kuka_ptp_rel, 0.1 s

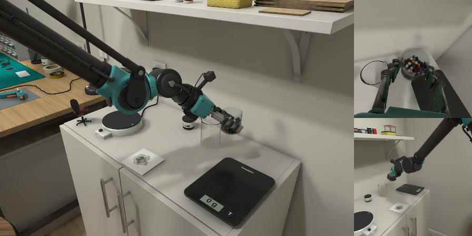R joints 62 23 132 -16 38 -160, 533 -740 137, 22 -78 -59, -96 -27 0, 58. Camera -173 -559 540, 88 -2 -48, -3 -100 -1

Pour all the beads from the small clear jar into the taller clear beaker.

PTP_REL {A1 -0.37, A2 0.01, A3 -0.15, A4 -0.53, A5 0.33, A6 1.30}
GRIP(48.3)
